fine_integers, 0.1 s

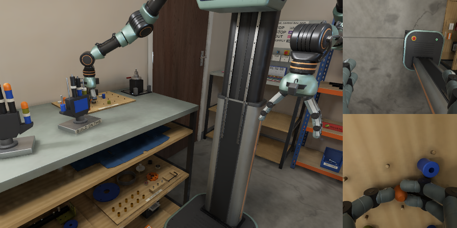R 286 -660 861, -1 -5 -100, -18 -98 5, 8, tips 0 -15 129, 12 9 130, -12 13 130. L 150 261 997, 0 0 -100, 0 -100 0, 126, tips 0 75 145, 12 -74 147, -12 -74 147. Base. Camera 796 380 1226, -70 -62 -36, -68 73 4
28574,-66048,86116,30798,-2852,-109,817,0,-1450,12850,1152,863,12956,-1152,1291,13025,15017,26100,99668,-31401,5,33,12610,0,7514,14545,1152,-7406,14654,-1151,-7406,14654,0,0,0

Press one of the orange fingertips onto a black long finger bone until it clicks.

28563,-66050,86150,30797,-2852,-103,0,0,-750,12550,1152,363,12756,-1152,591,12725,15033,26099,99668,-31402,6,42,12610,0,7515,14544,1152,-7410,14652,-1151,-7410,14652,-7,1,2
